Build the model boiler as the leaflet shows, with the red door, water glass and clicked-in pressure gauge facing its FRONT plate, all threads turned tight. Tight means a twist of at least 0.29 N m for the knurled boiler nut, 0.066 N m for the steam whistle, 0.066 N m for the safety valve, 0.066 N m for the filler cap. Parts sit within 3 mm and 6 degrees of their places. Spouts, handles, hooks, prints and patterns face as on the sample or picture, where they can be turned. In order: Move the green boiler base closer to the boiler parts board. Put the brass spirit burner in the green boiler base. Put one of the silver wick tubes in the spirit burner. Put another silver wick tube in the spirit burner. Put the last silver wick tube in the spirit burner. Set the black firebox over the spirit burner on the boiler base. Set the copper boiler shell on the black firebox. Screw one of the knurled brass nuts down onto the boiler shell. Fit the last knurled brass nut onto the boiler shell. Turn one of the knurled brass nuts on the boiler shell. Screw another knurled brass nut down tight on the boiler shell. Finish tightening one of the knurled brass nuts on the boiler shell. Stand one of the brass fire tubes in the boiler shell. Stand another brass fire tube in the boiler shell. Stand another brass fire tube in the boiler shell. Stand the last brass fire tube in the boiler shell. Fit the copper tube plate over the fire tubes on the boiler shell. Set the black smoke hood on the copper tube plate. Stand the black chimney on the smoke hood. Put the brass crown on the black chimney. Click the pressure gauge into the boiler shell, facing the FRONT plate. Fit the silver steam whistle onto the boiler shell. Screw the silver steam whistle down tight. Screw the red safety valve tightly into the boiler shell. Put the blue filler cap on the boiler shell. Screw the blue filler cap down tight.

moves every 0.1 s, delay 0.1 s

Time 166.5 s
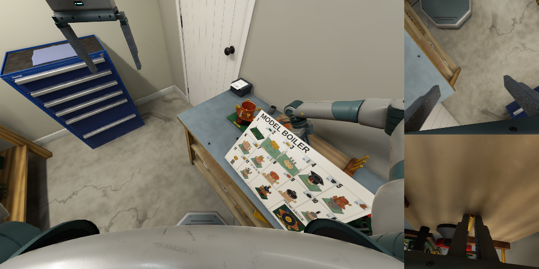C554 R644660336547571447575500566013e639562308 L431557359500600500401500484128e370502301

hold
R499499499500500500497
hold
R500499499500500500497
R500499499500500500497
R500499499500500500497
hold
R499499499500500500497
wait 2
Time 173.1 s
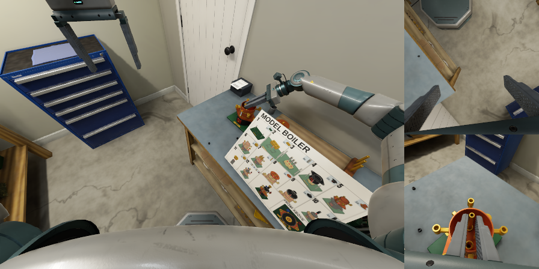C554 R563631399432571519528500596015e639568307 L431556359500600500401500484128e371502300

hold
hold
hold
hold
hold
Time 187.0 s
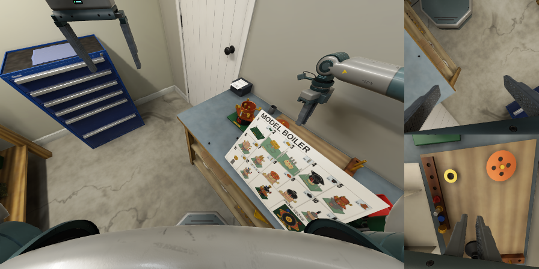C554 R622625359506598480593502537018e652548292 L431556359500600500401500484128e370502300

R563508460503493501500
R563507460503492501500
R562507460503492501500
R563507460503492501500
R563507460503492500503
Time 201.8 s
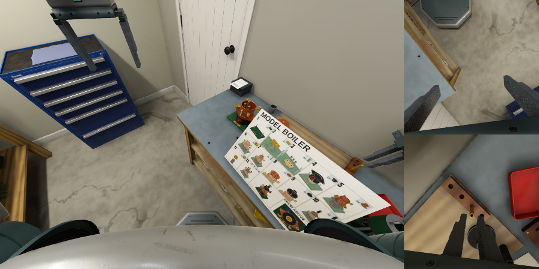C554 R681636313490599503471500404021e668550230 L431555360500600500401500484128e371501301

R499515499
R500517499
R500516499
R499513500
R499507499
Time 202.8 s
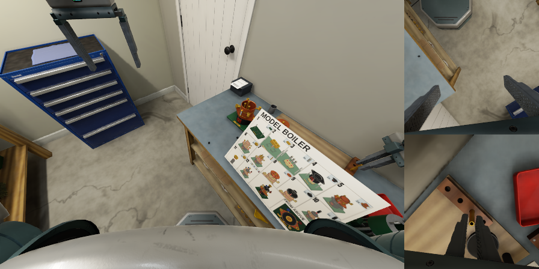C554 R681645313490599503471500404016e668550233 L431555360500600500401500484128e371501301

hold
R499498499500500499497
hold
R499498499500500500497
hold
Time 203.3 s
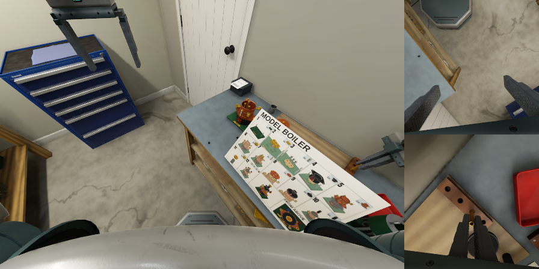C554 R681645313491600503471500404010e668550233 L431555360500600500401500484128e371501301

hold
hold
R499490499
R499479499
R498465500
R495456502
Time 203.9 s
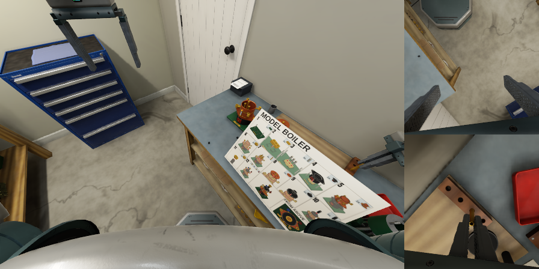C554 R681642313490599503471500404010e668550232 L431555360500600500401500484128e370501301

R489454507
R481459514
R468470523500499500500
R456479533
R446484540500498500500
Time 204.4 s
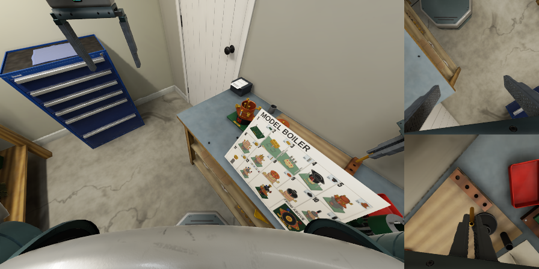C554 R676625317490599503471500404010e668549232 L431555360500600500401500484128e371501301

R441486544
R439487546e496499551
R438488546500499500500e494495555 Le501497502
R438488546500498500500e490493557
R438487546
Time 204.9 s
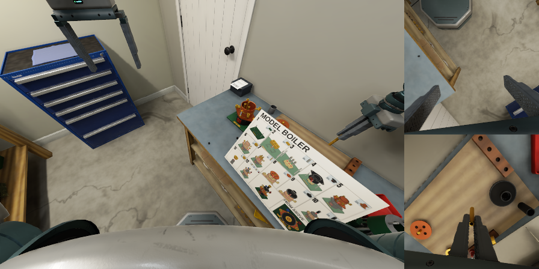C554 R649620338491600502473500404010e667550252 L431556360500600500401500484128e370502301

R437486547
R438487546500499501500
R439487546501498501500
R439488546e471494562
R438488546501499500500e467490561
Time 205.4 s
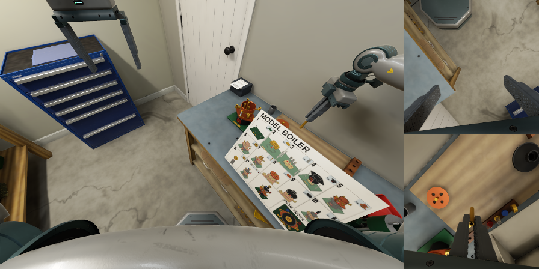C554 R621614360490600502476500403010e659548279 L431556359500600500401500484128e370501301

R438487546501499500500
R438487545500498500500
R439488545
R441490544
R445493541501499500500
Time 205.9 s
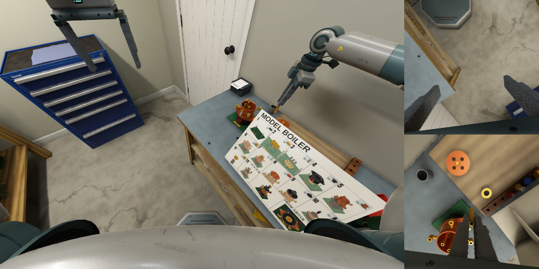C554 R593609381490600501478499402010e642543306 L431556359500600500401500484128e371501300

R455501533
R466511525
R479527516
R487539509
R495541504
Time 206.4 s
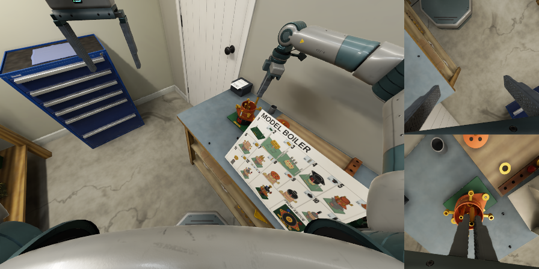C554 R574612396490600501479499402010e625545322 L431556359500600500401500484128e371501300

R498533501
R500519500
R500508498501499500500
hold
hold
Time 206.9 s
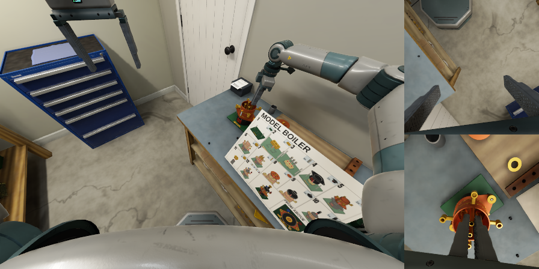C554 R572625397490600502479500402010e623551323 L431556359500600500401500484128e371501300

R500498499
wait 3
R501498499
hold
hold
R500499498
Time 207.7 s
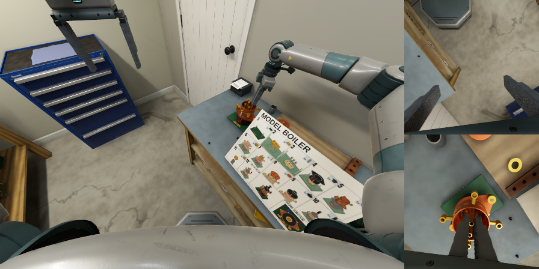C554 R573625397490600502480500402010e624551323 L431556359500600500401500484128e371501300

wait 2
R500501499
R500503499
R500505499
R500507499
R500508499
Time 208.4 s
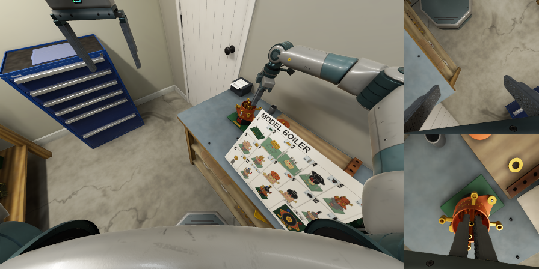C554 R573627397490600502480500402010e624552323 L431556359500600500401500484128e371501300

R500508498
R500507499
R500506499
hold
hold
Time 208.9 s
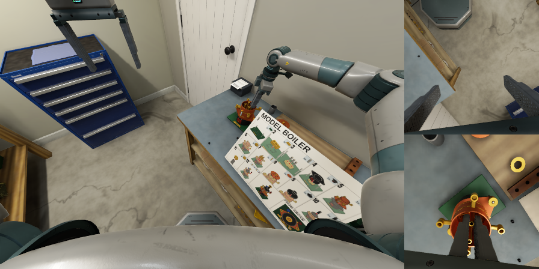C554 R573630397490600502480500402010e623554323 L431556359500600500401500484128e371501300

hold
R500499499500500500505
hold
hold
hold
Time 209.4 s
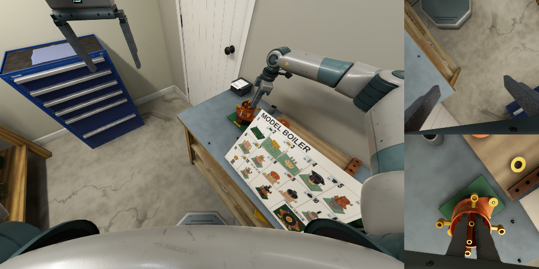C554 R573631397490600502480500402015e623554323 L431556359500600500401500484128e371501300

hold
hold
hold
hold
hold
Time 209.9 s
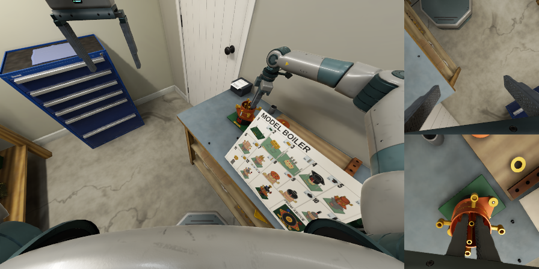C554 R573631397490600502480500402015e623554323 L431556359500600500401500484128e371501300

hold
hold
hold
hold
R501491498
R502482498
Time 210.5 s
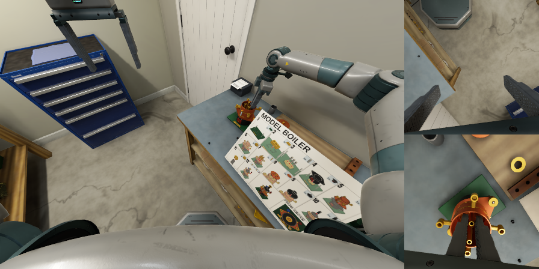C554 R573631397490600502480500402015e623554323 L431556359500600500401500484128e371501300

R506475498
R511475497
R520483495500500499500e508489495
R529493494499500498500
R541501493499500498500
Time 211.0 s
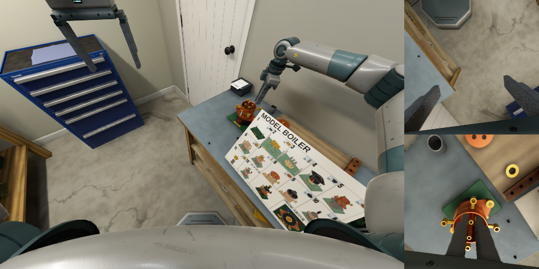C554 R578622396491600502480500402015e626550321 L431556359500600500401500484128e371501300

R550508491499500497503
R554515491
R553521490500500497500
R551527491500500497500
R549530491500500497500
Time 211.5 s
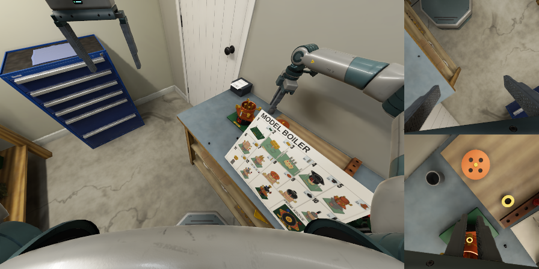C554 R600628393495600501480500402018e634551314 L431556359500600500401500484128e370501300

R548533492499500497500
R547533492
R543531492500500497500
R537527493
R525523495500500498500
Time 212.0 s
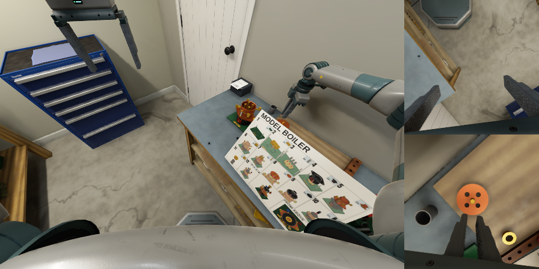C554 R622643390499600500480500402018e640558308 L431556359500600500401500484128e370501300

R514519497
R505511498
R501504499
R499500499
hold
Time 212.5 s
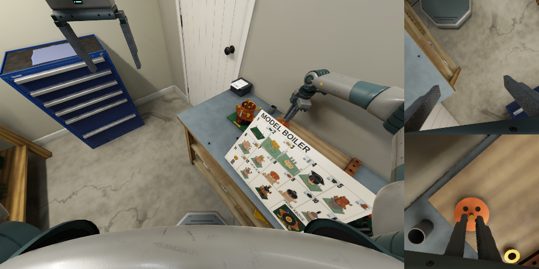C554 R627650389500600500480500402018e640561307 L431556359500600500401500484128e371501300

hold
hold
hold
R498499499
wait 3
R499506499
R499514499
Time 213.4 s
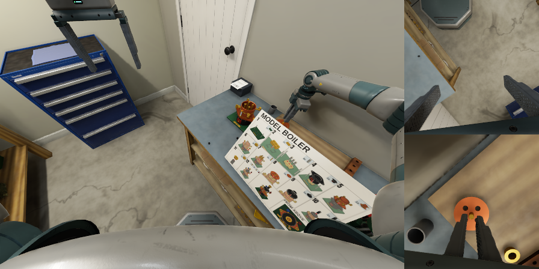C554 R627650389500600500480500402018e640561307 L431556359500600500401500484128e371501300

R500519499
R500517499
R500511499
hold
hold
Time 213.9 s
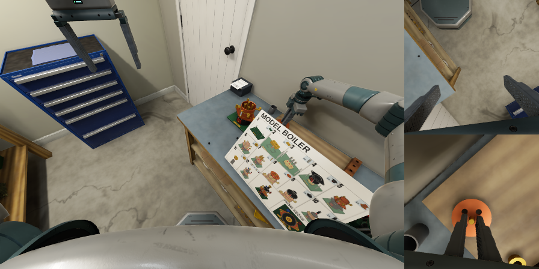C554 R627658389500600500480500402018e639565308 L431556359500600500401500484128e370501300

R499498499500500500495
hold
R500499499500500500496
R500499499
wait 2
R500499499501500499497
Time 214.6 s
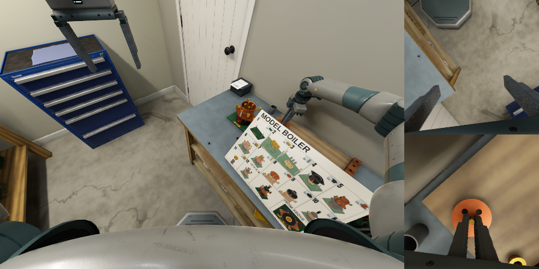C554 R627658389500600500480500402011e639565308 L431556359500600500401500484128e371501300

R500497499
R498490499500499500500
R495479500500498500500e499488503
R485464501500495500500
R475453502500492500500
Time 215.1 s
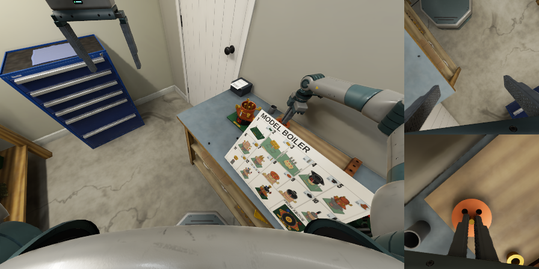C554 R626655389500600500481500402011e639564307 L431556359500600500401500484128e370501300

R465449504500489500500
R460449505500488500500
R458450505500487500500
R458451505500486500500
R456455505500485500500
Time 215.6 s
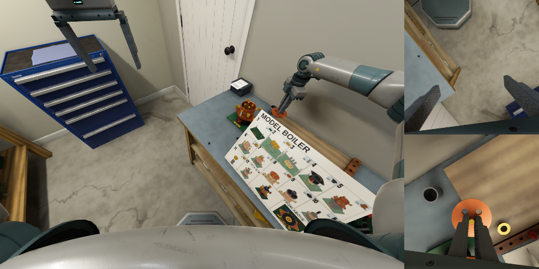C554 R610632391500600500499500400011e638554310 L431556359500600500401500484128e370501300

R453461506500484500500
R450471506500484500500
R448482507500483500500
R444490507500482500500e468495526
R442495507500481501500e466497526
